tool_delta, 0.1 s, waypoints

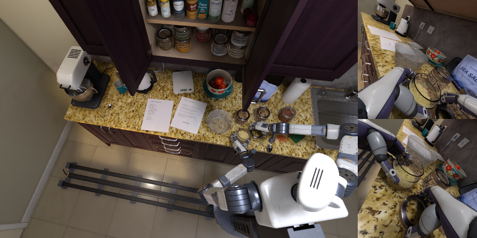R 484 1369 507, 0 100 0, -81 0 59, 88, tips 15 -4 124, 22 99 125, 4 99 125, -12 93 121, -28 94 107. L 368 1334 464, 47 43 77, 85 0 -52, 86, tips 15 4 124, 21 -98 125, 4 -97 125, -13 -94 122, -27 -94 108. Base. Camera 1389, -6 91 42, 100 6 0

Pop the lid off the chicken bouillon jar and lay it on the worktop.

R501499499500500501508t500491499i500508499m500508500r500511499l500510495 L501500500500500500485t502458497i500526501m500512500r500506500l500500500 B500500500
